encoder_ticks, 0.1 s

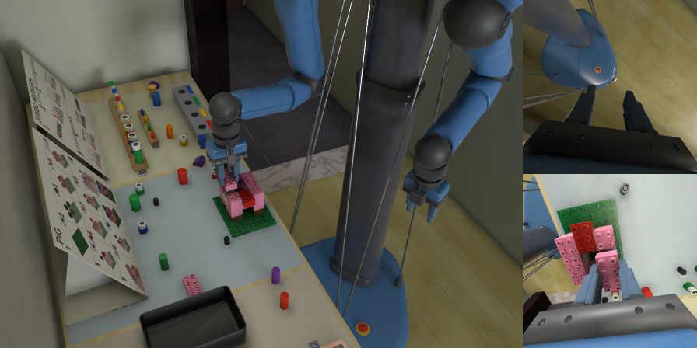R joints 9 -25 132 0 -107 112, 274 -245 117, 0 0 -100, 86 -51 0, 30. L joints -2 -56 141 0 -97 -3, 73 217 108, -19 1 -98, 9 100 -1, 46. Torso joints 720. Base. Camera 1059 440 1056, -60 -44 -67, -59 81 0
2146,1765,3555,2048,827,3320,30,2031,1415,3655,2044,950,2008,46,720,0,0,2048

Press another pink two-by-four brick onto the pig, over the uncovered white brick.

2148,1765,3555,2048,826,3318,0,2030,1415,3655,2044,950,2009,46,720,0,0,2048
